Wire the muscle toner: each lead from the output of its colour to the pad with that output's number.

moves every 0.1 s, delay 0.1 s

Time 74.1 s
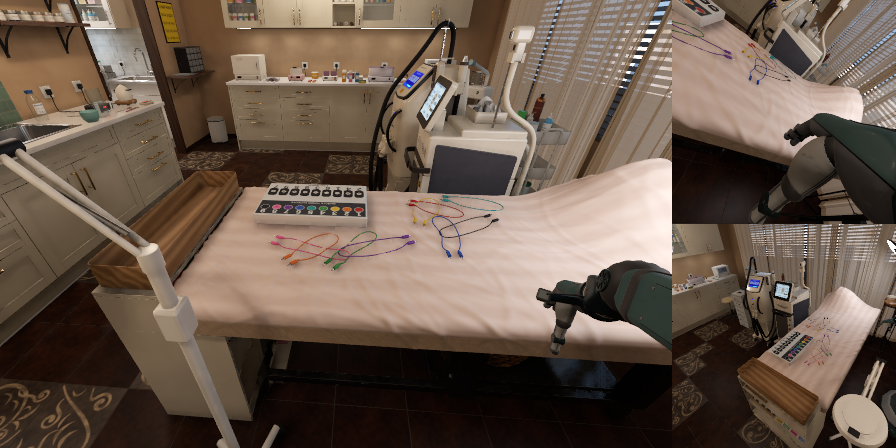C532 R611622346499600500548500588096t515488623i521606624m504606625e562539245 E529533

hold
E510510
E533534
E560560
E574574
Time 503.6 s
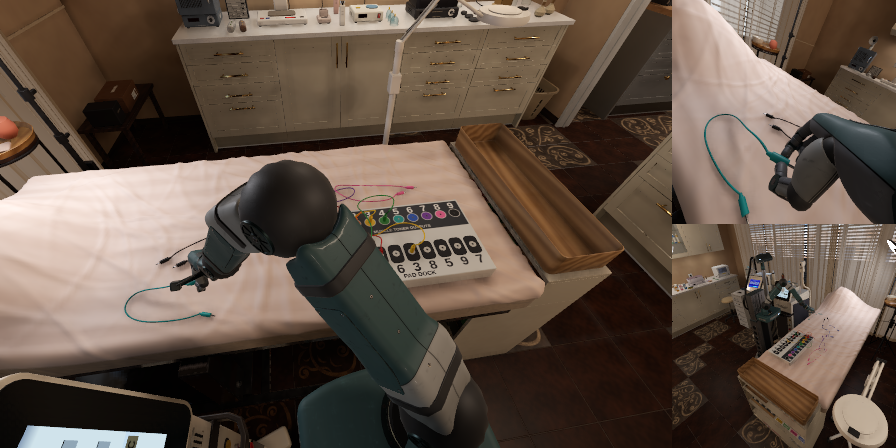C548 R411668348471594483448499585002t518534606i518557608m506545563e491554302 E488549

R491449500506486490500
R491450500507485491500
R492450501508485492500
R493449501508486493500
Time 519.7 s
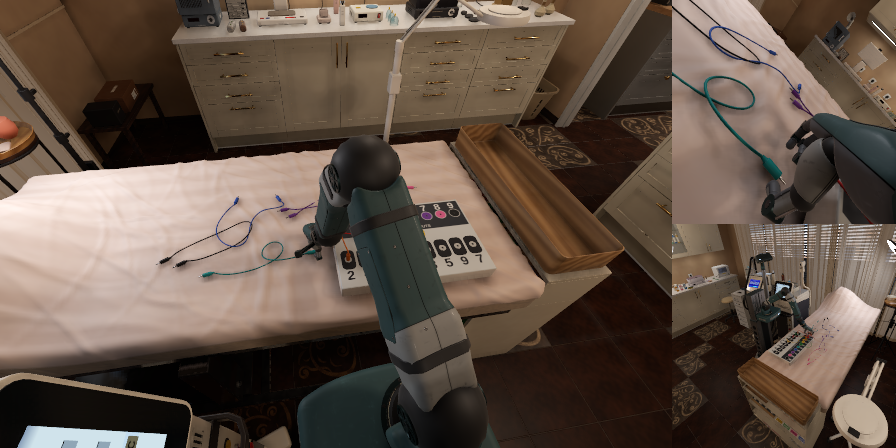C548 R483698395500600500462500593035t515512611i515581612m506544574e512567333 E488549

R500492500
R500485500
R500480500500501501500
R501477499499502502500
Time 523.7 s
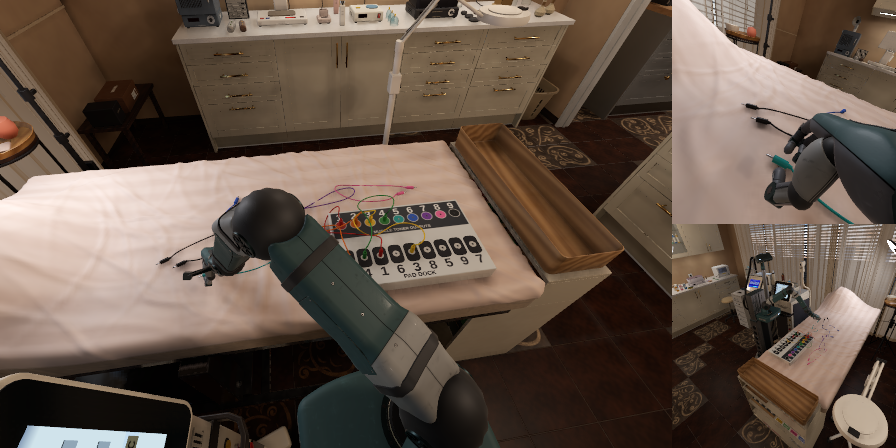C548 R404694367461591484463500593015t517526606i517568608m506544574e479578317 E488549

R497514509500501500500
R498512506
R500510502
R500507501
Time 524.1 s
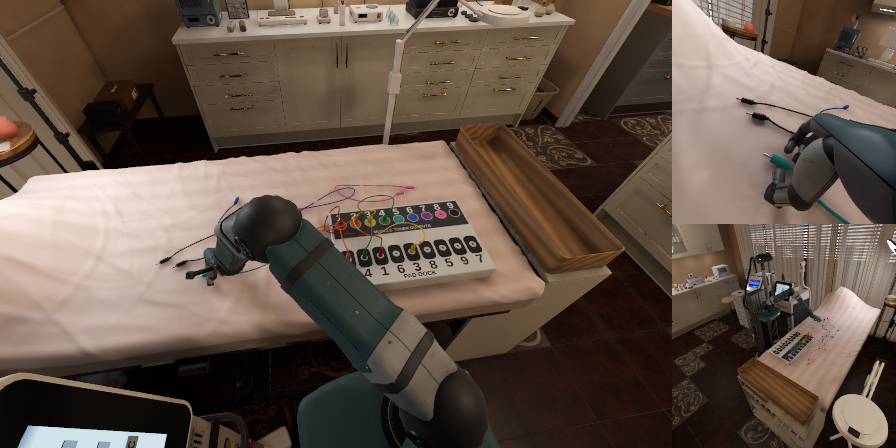C548 R403699370461591485464500593015t517526606i517569608m506543574e478583319 E488549

hold
hold
Rt500505500i500495500
hold
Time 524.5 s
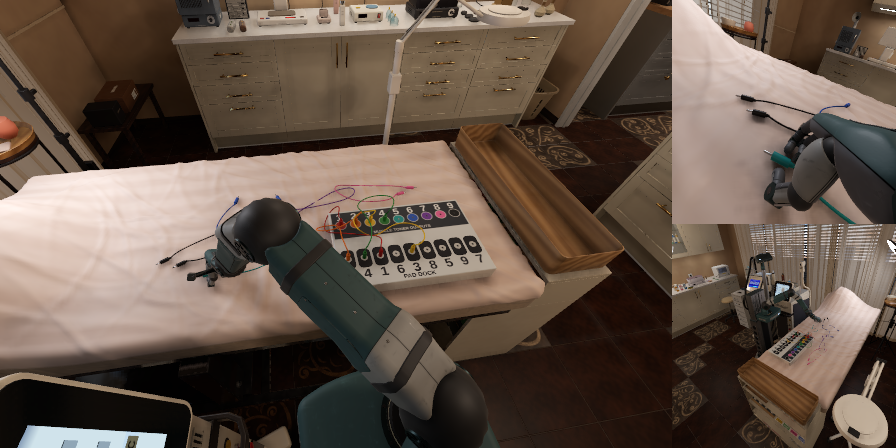C548 R403700370461591485464500593015t517526606i517569608m506543574e478584319 E488549

hold
Ri501495500
Ri501495500
Rt500502500i501495500
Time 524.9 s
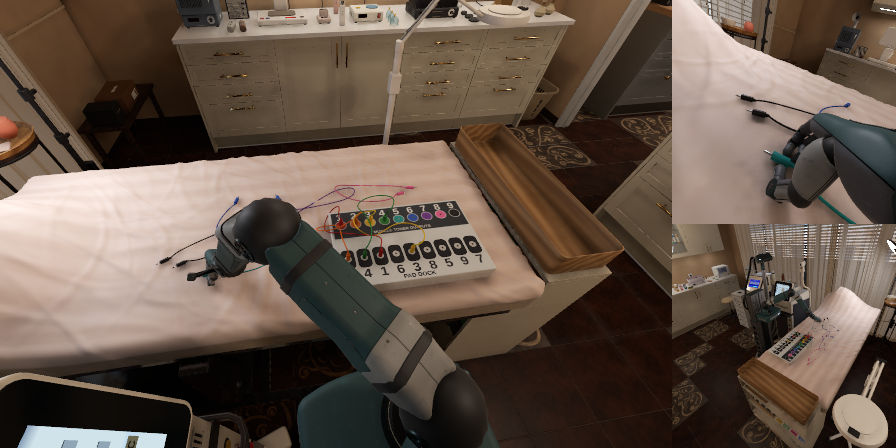C548 R403700370461591485464500593007t518530606i518562608m506543574e478584319 E488549

Rt500503500i500495500
Rt500503500i500495500
Rt500503500i500495500
Rt500499500i500499500
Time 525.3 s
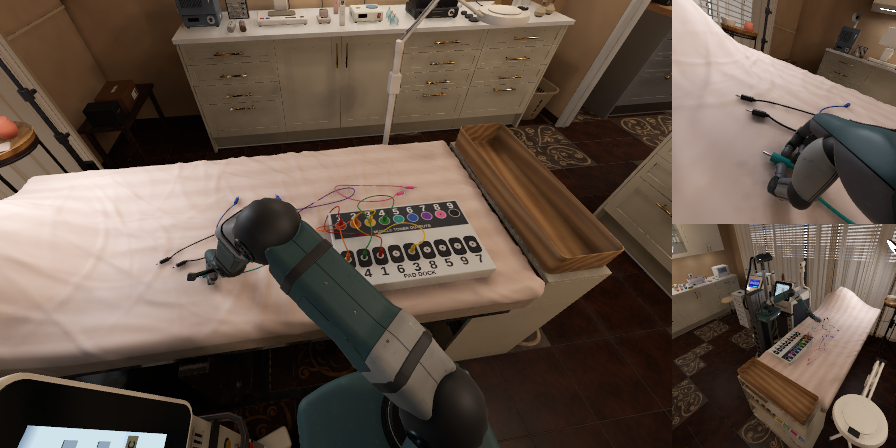C548 R403700370461591485464500593002t518533606i518557608m506543574e478584319 E488549

Rt500502498i500497498m500500499
Rt500506497i501494496m500500497
Rt501508496i502493495
Rm500500497
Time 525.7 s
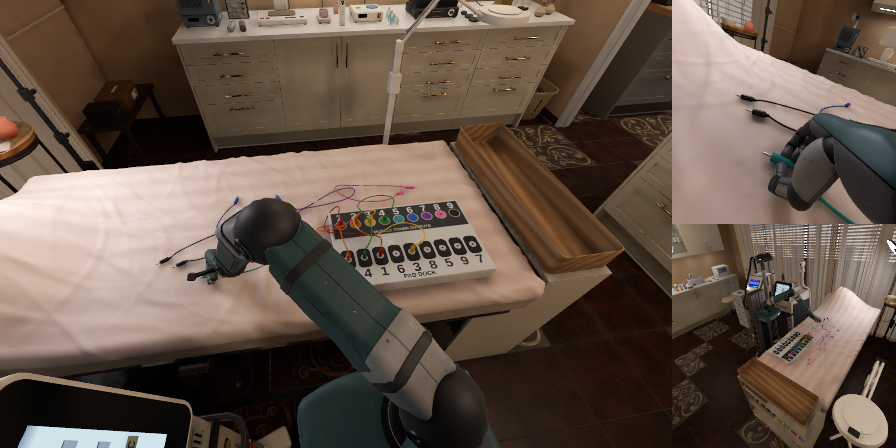C548 R403701370461591485464500593001t518534606i519556607m506543572e478584319 E488549

Rt501505498i501494498m500500497
Rt500503499i500496499m500500497
Rm500500497
Rm500500497
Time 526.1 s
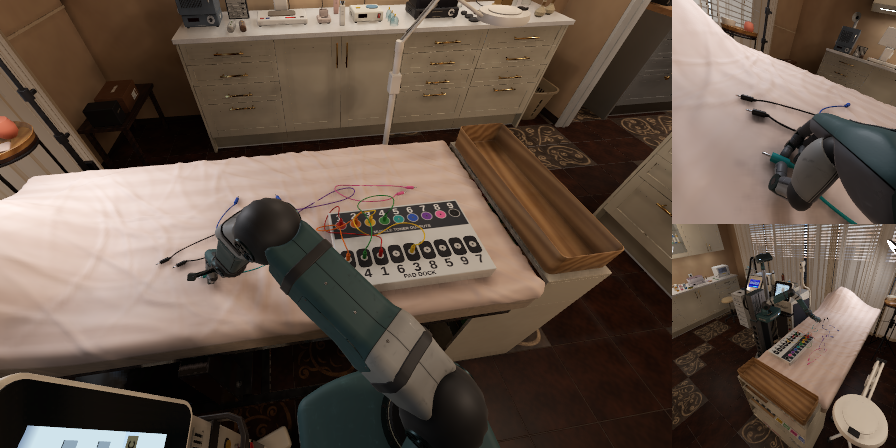C548 R403701370461591485464500593001t518534606i519556608m506543568e478584319 E488549

Rm500500497
hold
Rm500501498
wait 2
R500500500502495495500t500505498i501493497
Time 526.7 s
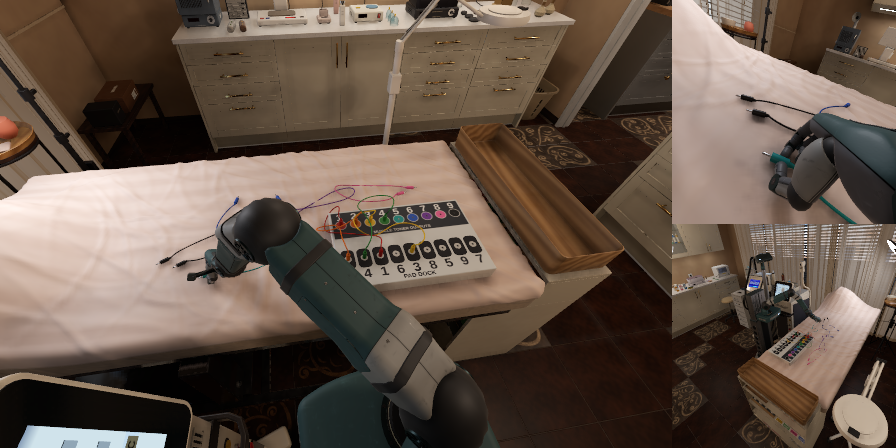C548 R403701370461591485464500593001t518534606i519556608m507544565e478584319 E488549

R500499500504490491500t501509495i502490494
R499499500506487489500t501510495i502489494m500500499
R499499500506486490500t501511495i502489494
R500500500506487490500
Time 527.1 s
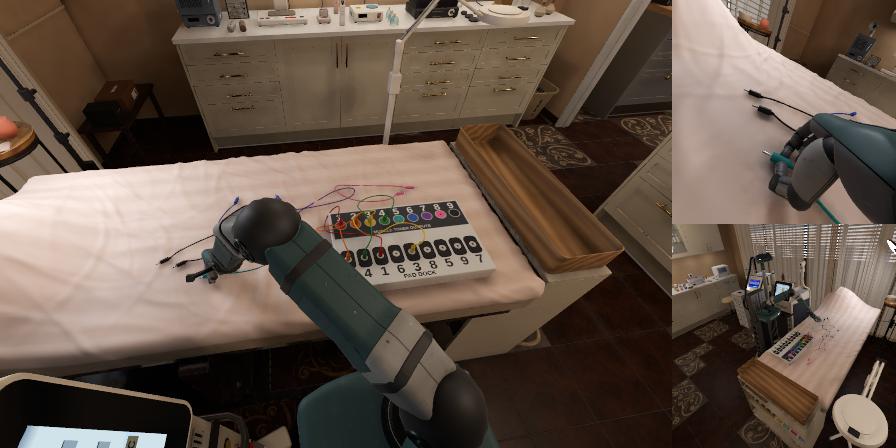C548 R403700370473595486453500588000t518535606i519556608m507545564e478583319 E488549

R500498500506487491500m500501499
R500492500504492495500
R500482500501497498500
R500471500500499499500
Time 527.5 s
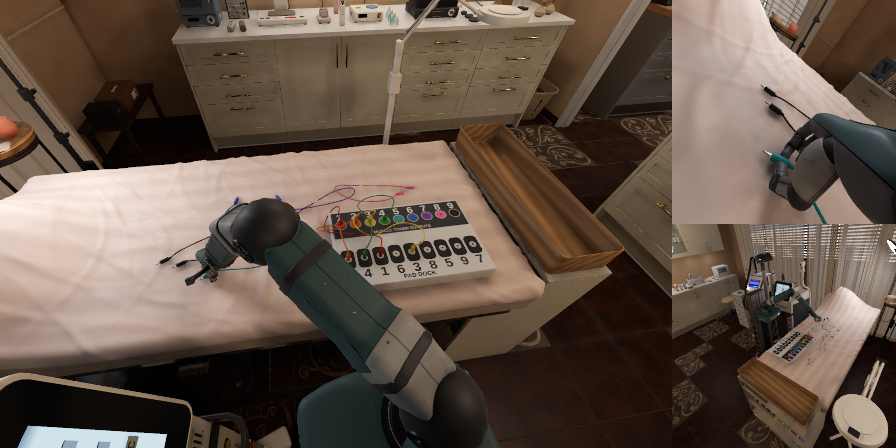C548 R404699370486599490438500579001t518535606i519555608m507545563e478583318 E488549

R501463501501498499500
R506457501501498498500
R512453503502498498500
R521454506502499498500t501512494i502488493
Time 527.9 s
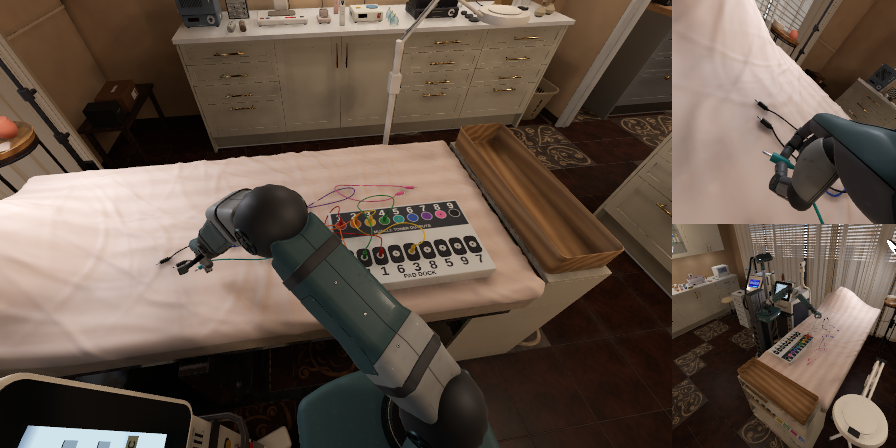C548 R405684371489599491436500577001t518535606i519555608m507545563e482572315 E488549

R529458507502500497500
R533460508501501497500t502514492i502486491
R535462509501502498500t503517490i501484489
R537463510501502498500t503519488i501482487
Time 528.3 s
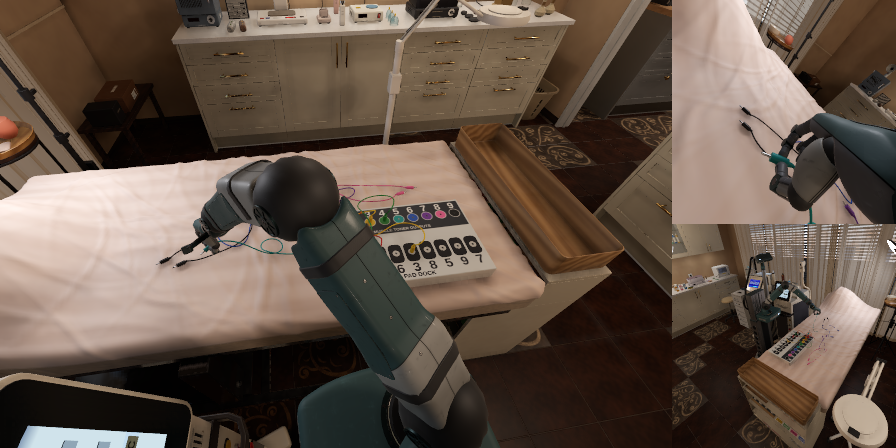C548 R416665374492599494436500577001t517535606i521555608m507545563e493558311 E488549

R537463510501502497500t504521487i504481486
R537464510501502497500t504523485i505479484
R537464510501502497500
R537463511501503498500
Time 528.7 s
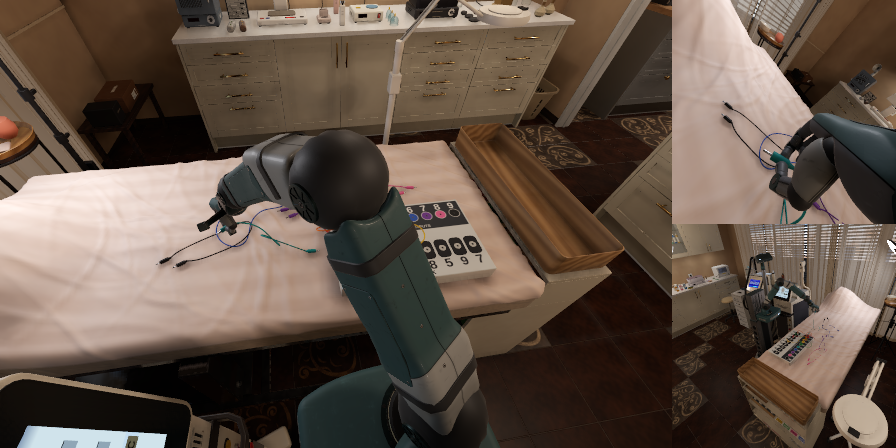C548 R432649378495600496439500579000t518535606i519555608m507545563e505547305 E488549

R536463511502503498500t503522486
R535462510502503498500
R533460509501503498500
R530457508500503498500
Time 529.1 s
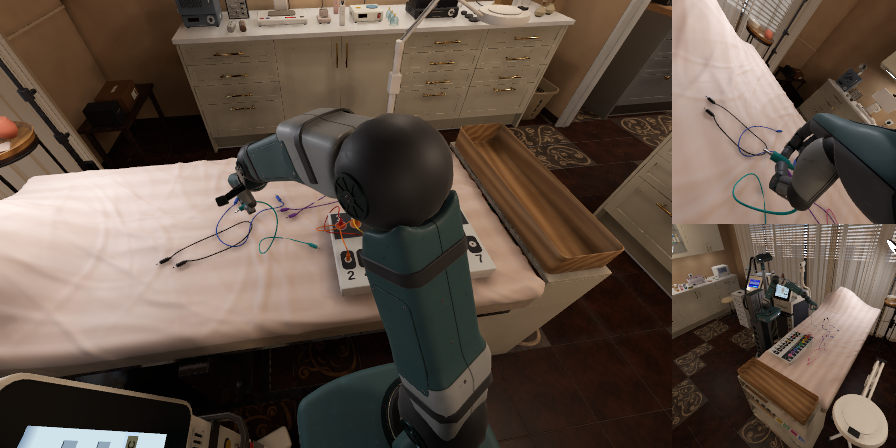C548 R447633382497600499442499582000t518535606i519555608m507545563e516540299 E488549

R526455508500503498500
R522453507500503499500
R519451506500503499500t503521487i505480485
R517450505500502499500t503517491i504483489m500500499
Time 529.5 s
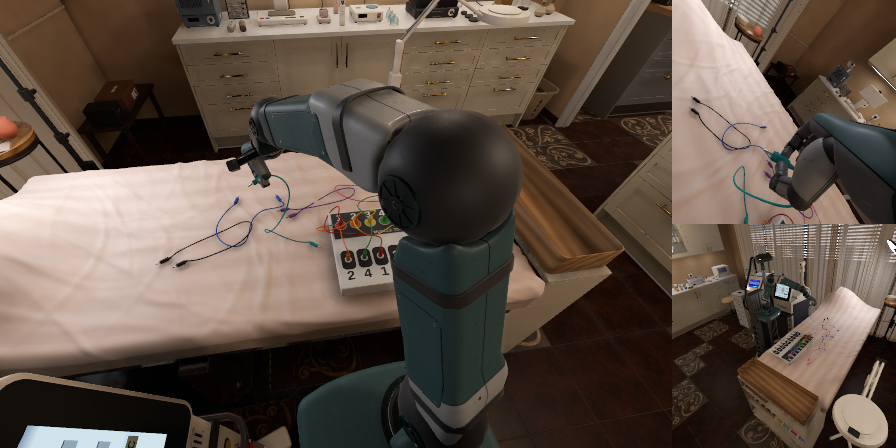C548 R458614385499600500446500584000t518535606i519555608m507545563e524536292 E488549

R516451504500502499500t502513494i503487492m500500498
R514451504500503500500t501510495i502489493
R513452504500503500500t501510495
R508457503m500500501
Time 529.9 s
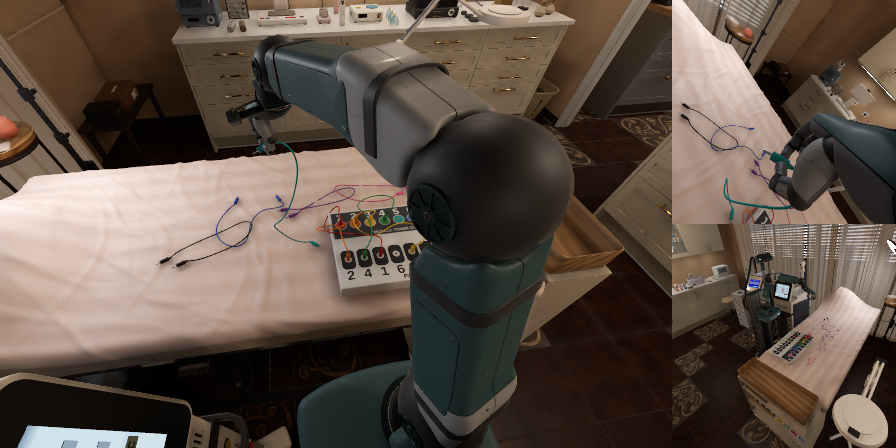C548 R465592386500600500450500586001t518535606i519555608m507545561e528534287 E488549

R503462502
R501466501
R501468500
R501469500t504511494i498489493
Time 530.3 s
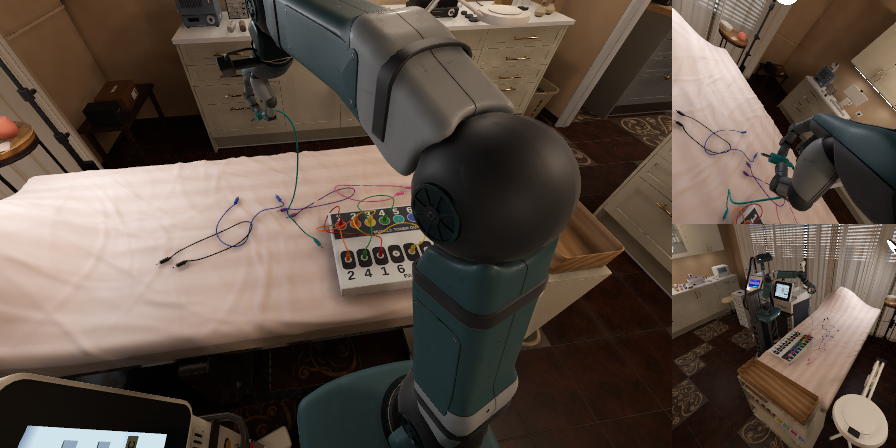C548 R467575387500600500451500587001t517535607i523555608m507545562e528534287 E488549

R500470500
R500471500
R500475500i502490494
R500485500
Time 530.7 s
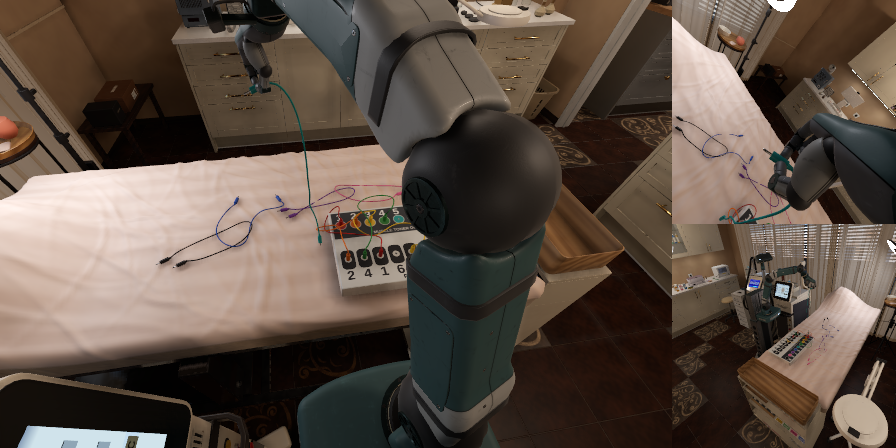C548 R467561387500600500451500587001t519534606i519555608m507546562e527535290 E488549

hold
R500499500i498489492
hold
hold
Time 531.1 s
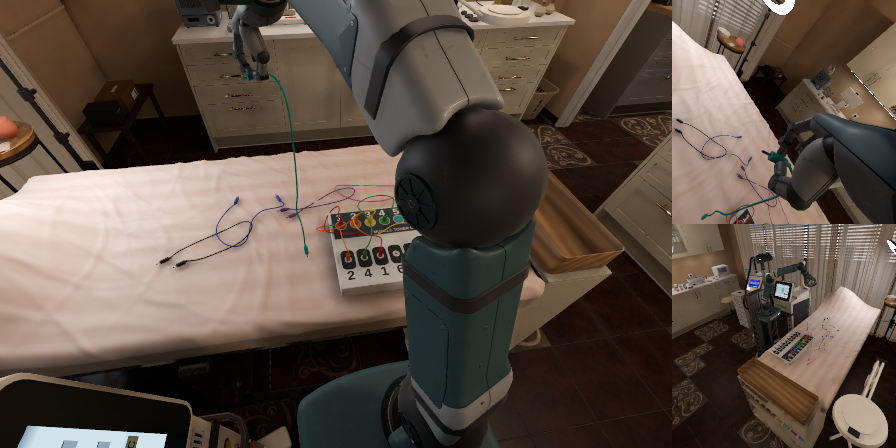C548 R467558387500600500451500587001t519534606i523555608m507546562e526535291 E488549

hold
Ri501490494
R499498499
R497495497500499500500
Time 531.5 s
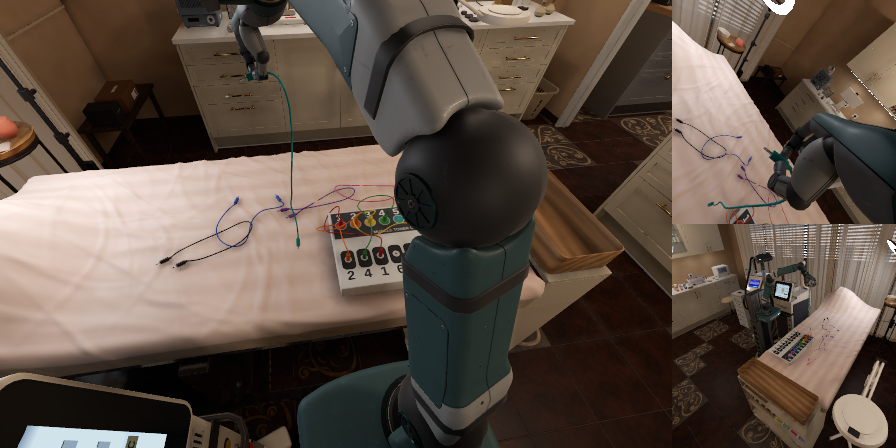C548 R467558387500600500451500587001t520535606i519555608m507546562e526535291 E488549

R494494492500498500500
R492493488500497500500
R491493485500497500500
R490495484500497500500
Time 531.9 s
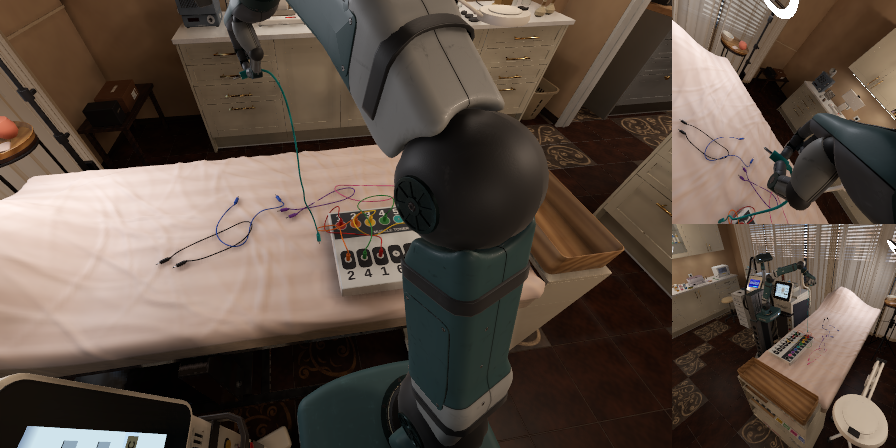C548 R465555384500600500448500586001t520535606i519555608m507546562e526535290 E488549

R490497484500496500500
R490499484500496500500
R490499484500497500500
R490500483500497500500
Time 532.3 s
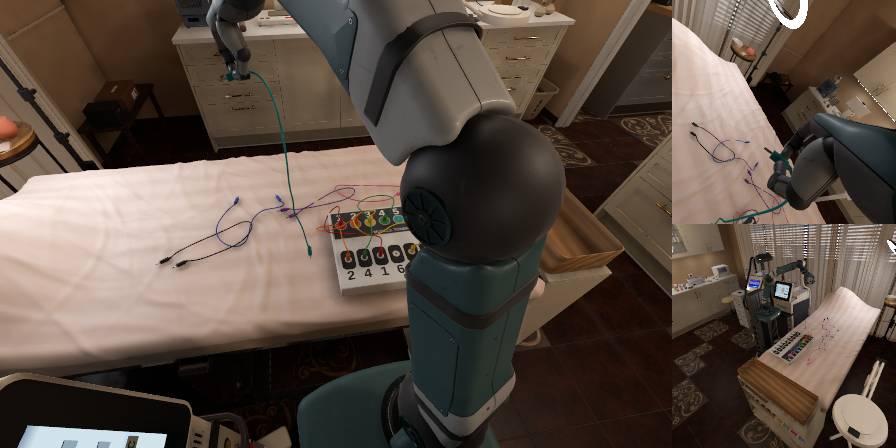C548 R461554377500600500444500583001t520535606i519555608m507546562e526534287 E488549

R490501484500496500500
R490500484500496500500
R490500484499497500500
R491499486499497500500
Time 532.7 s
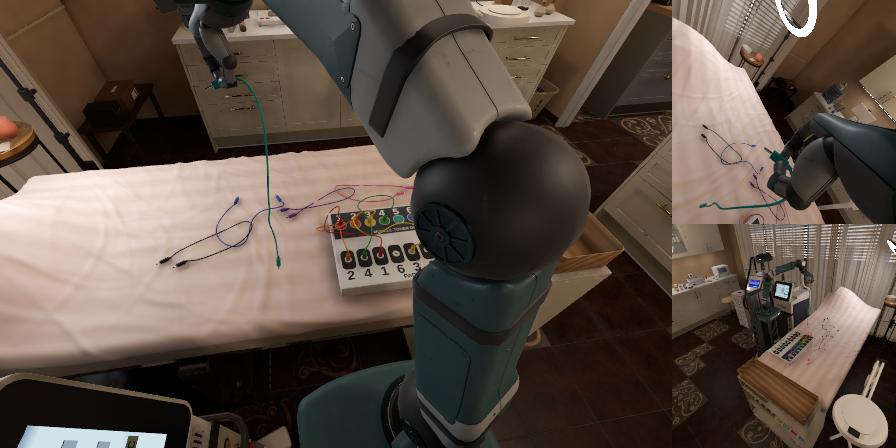C548 R457554370500600500439500579001t520535606i519555608m507546562e527533283 E488549

R493499489500497500500
R495499492
hold
hold
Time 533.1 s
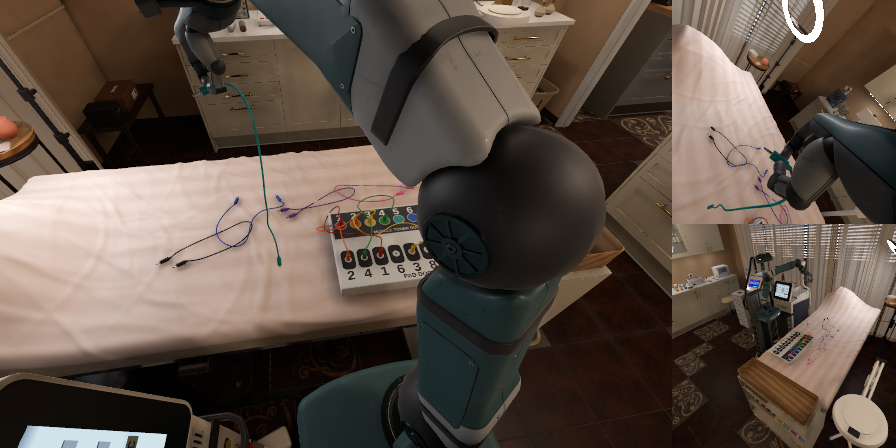C548 R454554366500600500436500577001t520535606i519555608m507546562e528533282 E488549

hold
Rt500511495
hold
hold
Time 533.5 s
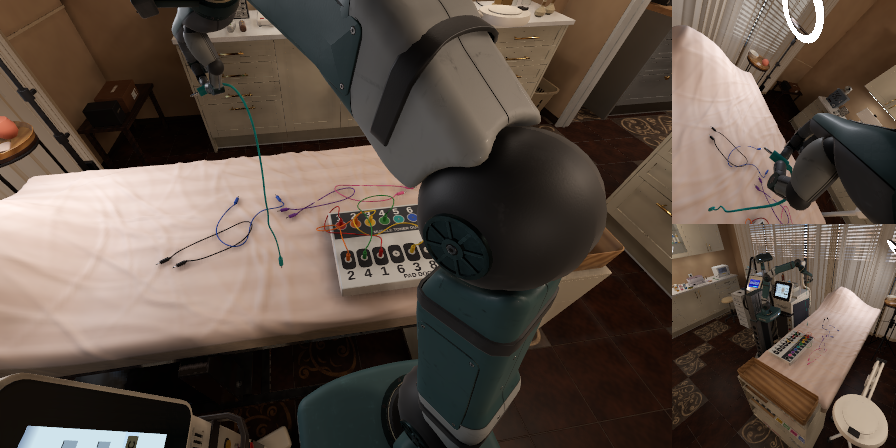C548 R454554365500600500436500577001t520535606i519555608m507546562e528533282 E488549

hold
hold
hold
hold
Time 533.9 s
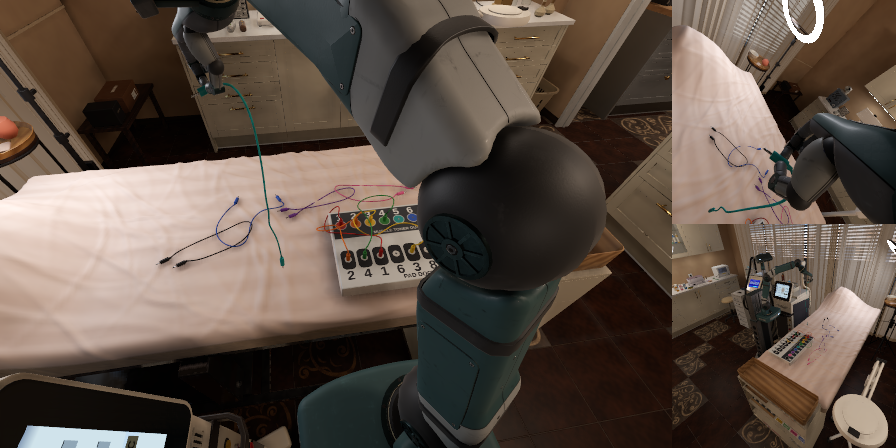C548 R454554365500600500436500577001t519535606i519555608m507546562e528533282 E488549

hold
hold
hold
hold
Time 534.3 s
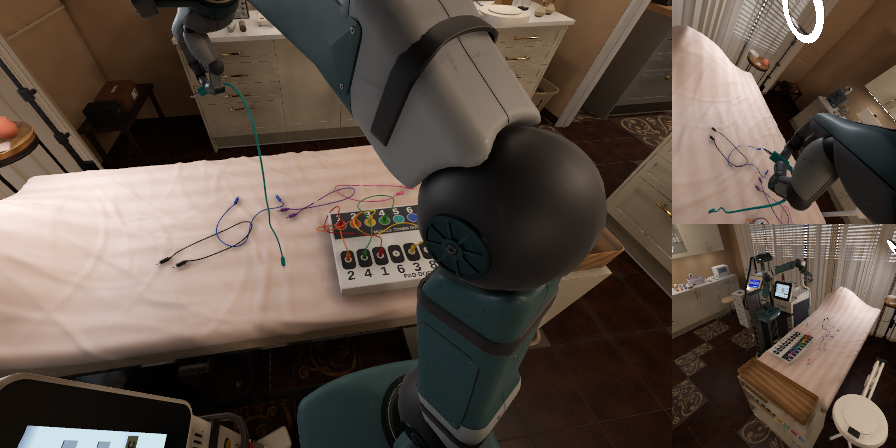C548 R454554365500600500436500577001t519535606i519555608m507546562e528533282 E488549

hold
hold
hold
Ri502489493
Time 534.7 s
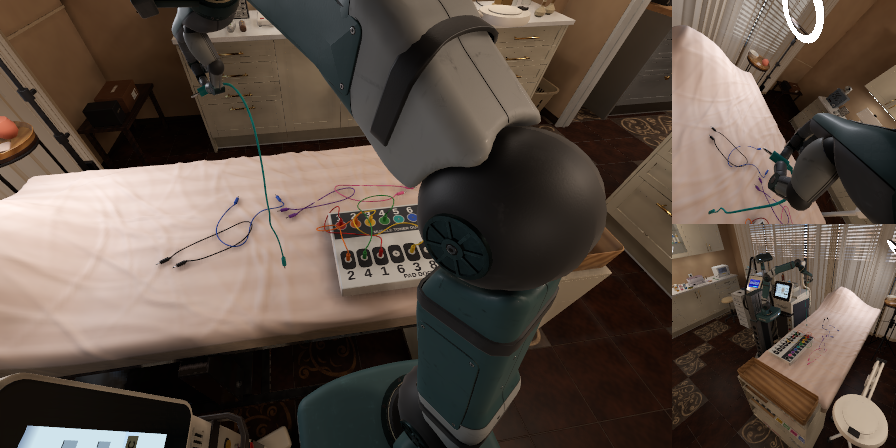C548 R454554365500600500436500577001t519535606i519555608m507546562e528533282 E488549

hold
hold
hold
hold
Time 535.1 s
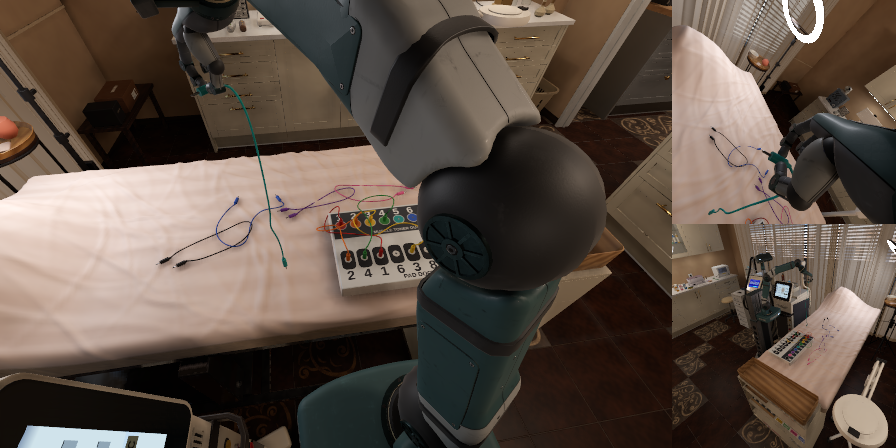C548 R454554365500600500436500577001t518534607i523555608m507546562e528533282 E488549

hold
hold
hold
hold
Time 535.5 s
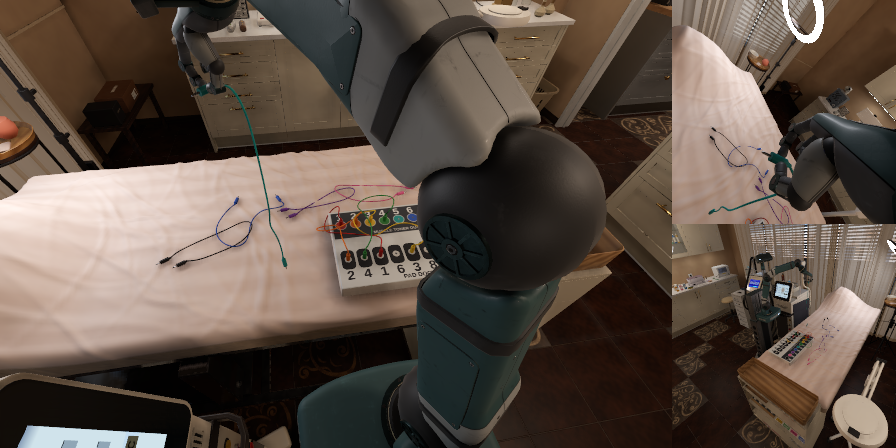C548 R454554365500600500436500577001t518534607i523555608m507546562e528533282 E488549

hold
Rt503511494i498489492
hold
hold
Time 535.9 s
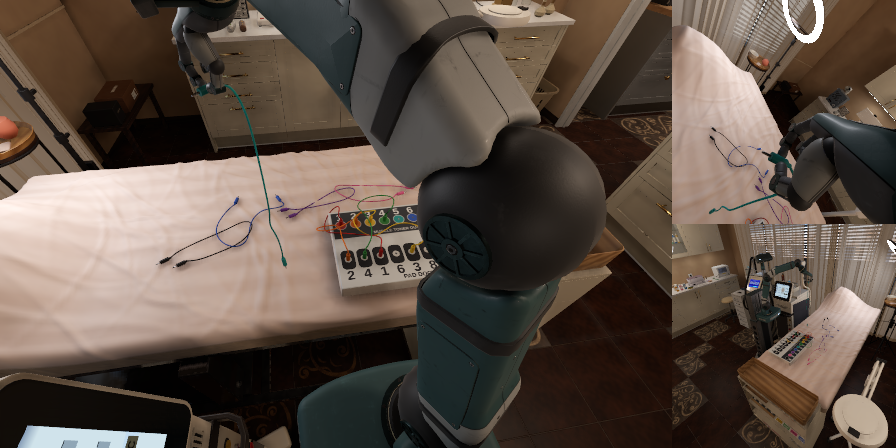C548 R454554365500600500436500577001t518535607i522555608m507546562e528533282 E488549

Rt502511495i502489493
hold
hold
hold
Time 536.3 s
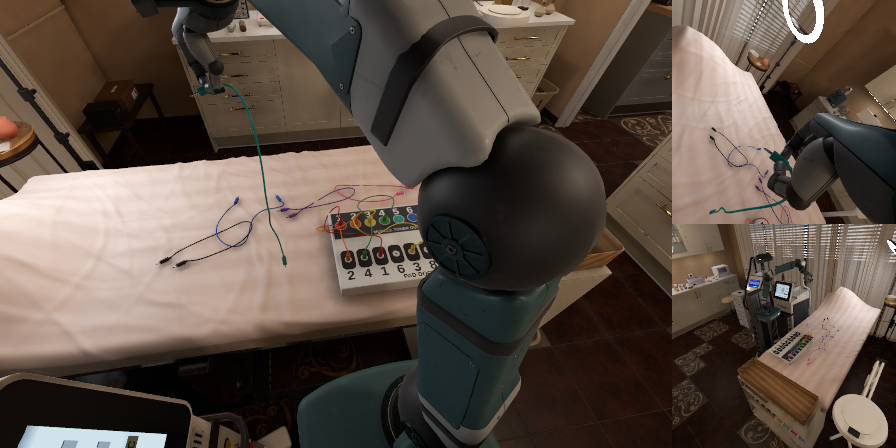C548 R454554365500600500436500577001t520534606i519555608m507546562e528533282 E488549

hold
hold
hold
hold
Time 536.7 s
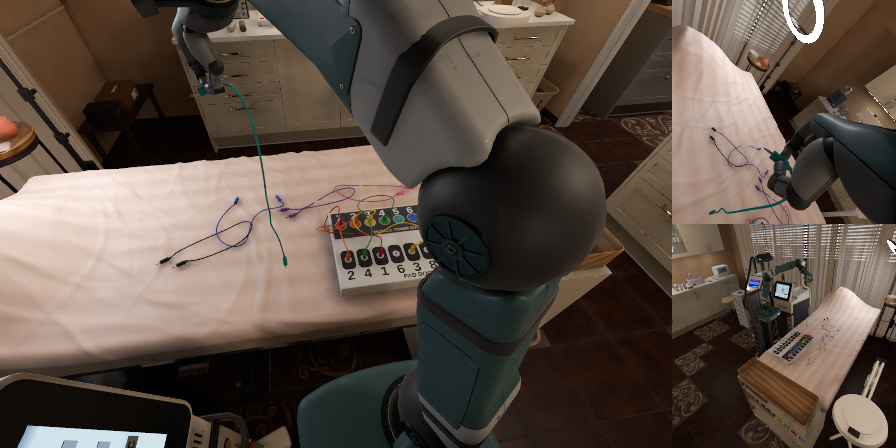C548 R454554365500600500436500577001t520534606i519555608m507546562e528533282 E488549

hold
hold
hold
hold
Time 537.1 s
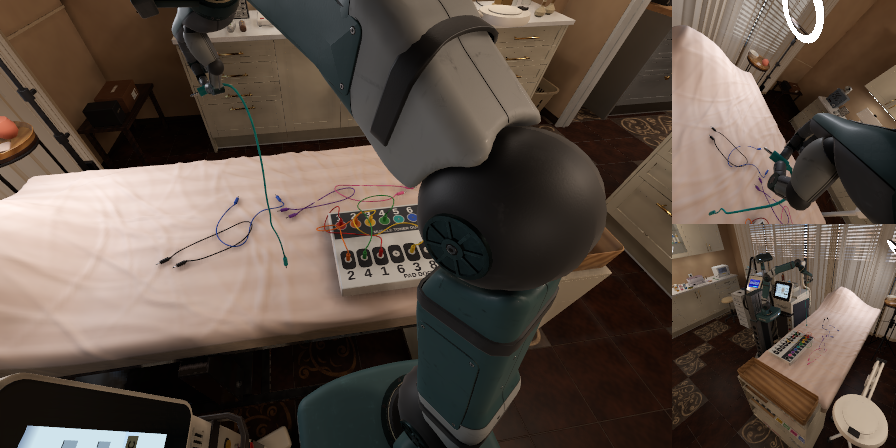C548 R454554365500600500436500577001t520534606i519555608m507546562e528533282 E488549

R499498504
R498497508501500500500
R496496515501501501500
R495495520501502501500
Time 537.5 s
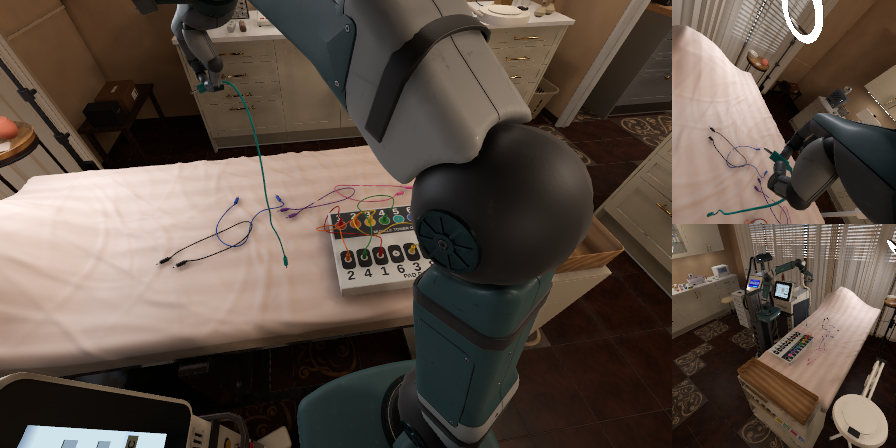C548 R453553367500600500436500577001t520534606i519555608m507546562e527533283 E488549

R494497524502502501500
R494499525502502502500
R494499525502502502500
R494501525502502501500
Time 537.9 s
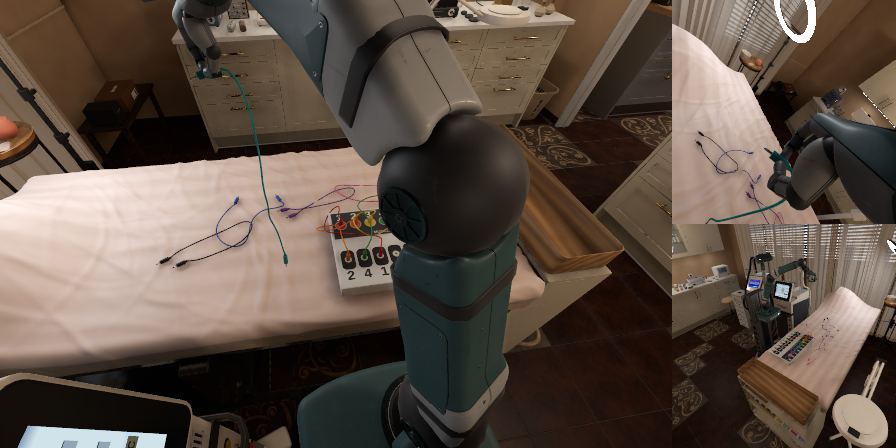C548 R450552378498600503439496579001t520534606i519555608m507546562e521537292 E488549

R494503526502502501500
R494503526502502501500
R494503525502502502500
R494503525502502502500
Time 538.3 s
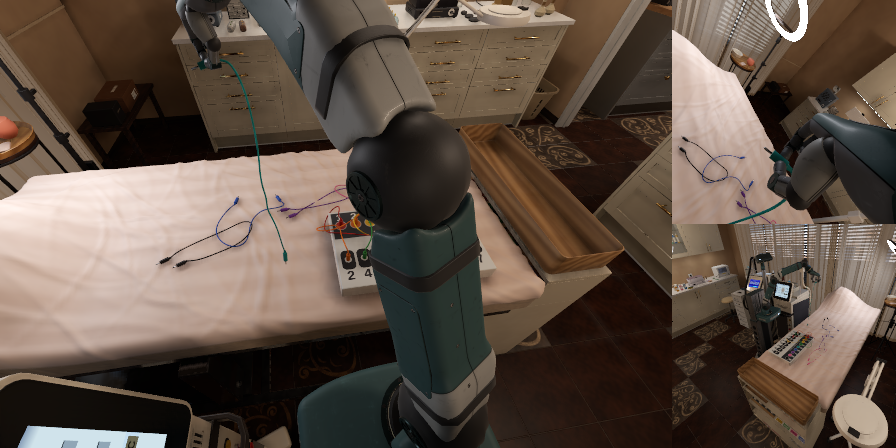C548 R447552388497600505441494581001t520534606i519555608m507546562e516540299 E488549

R494502524502501501500
R494502522502501501500t500511495
R496501517502501501500
R498500511
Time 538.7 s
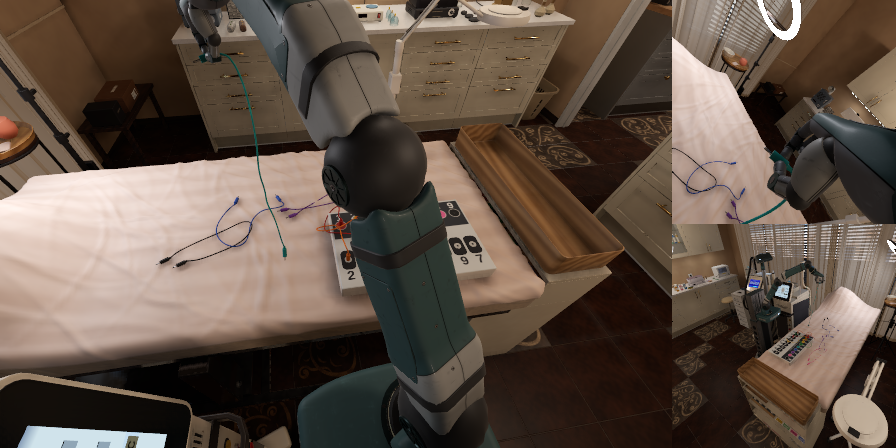C548 R444553398495600508443491582001t520534606i519555608m507546562e511546308 E488549

R500500505
R500500502
hold
hold
